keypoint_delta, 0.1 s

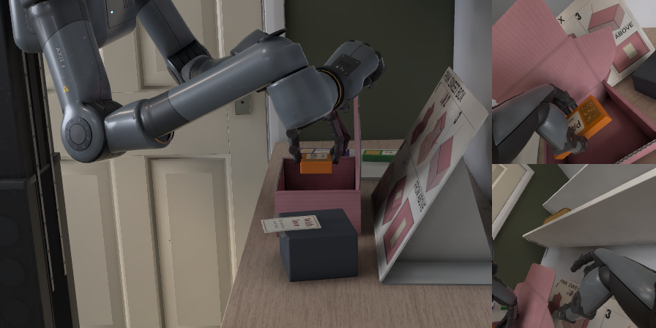R 169 218 1228, 31 52 80, 55 -78 30, 46, tips 17 3 124, 27 88 125, 6 44 75, -13 40 67. L 114 384 1399, 0 100 0, -100 0 10, 53, tips 17 -12 124, 27 -81 125, 6 -82 124, -15 -79 121. Base. Camera 506, -1 27 96, 100 5 0

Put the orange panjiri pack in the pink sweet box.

R500500500503497501498504498t500500500i500499500m500500500r500500500 L499519501515500498485500501t501489499i500506500m500503500r500500500 B500500500
